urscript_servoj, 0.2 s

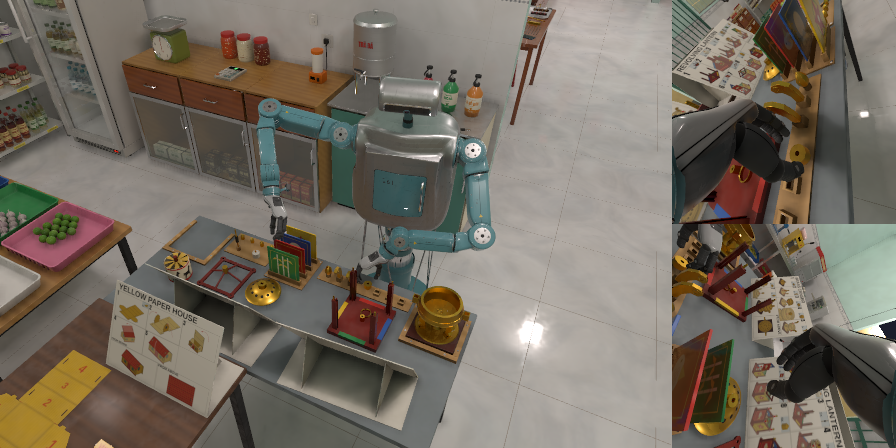R joints 42 103 -55 124 85 -17 -24, 432 -394 249, 38 -13 -92, 68 71 18, 28, tips 15 25 124, 20 68 125, 4 68 125. L joints 53 20 -84 105 32 -56 26, 376 -53 59, 1 0 -100, -49 87 -1, 45, tips 15 -17 124, 21 -77 125, 4 -77 125. Torso joints 315. Base. Camera 1635 196 1404, -73 -22 -64, -28 96 -1
servoj([0.7368, 1.7917, -0.9674, 2.1708, 1.4889, -0.2916, -0.4250]) # right
rq_move(181) # right
set_thumb([0.015, 0.025, 0.124]) # right
set_index([0.020, 0.068, 0.125]) # right
set_middle([0.004, 0.068, 0.125]) # right
servoj([0.9236, 0.3560, -1.4669, 1.8240, 0.5615, -0.9721, 0.4507]) # left
rq_move(136) # left
set_thumb([0.015, -0.017, 0.124]) # left
set_index([0.021, -0.077, 0.125]) # left
set_middle([0.004, -0.077, 0.125]) # left
set_torso([0.315])
set_base([0.000, 0.000, 0.0000])

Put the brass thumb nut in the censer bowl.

servoj([0.7355, 1.7901, -0.9691, 2.1695, 1.4872, -0.2898, -0.4253]) # right
servoj([0.9236, 0.3564, -1.4672, 1.8193, 0.5632, -0.9678, 0.4476]) # left
rq_move(135) # left
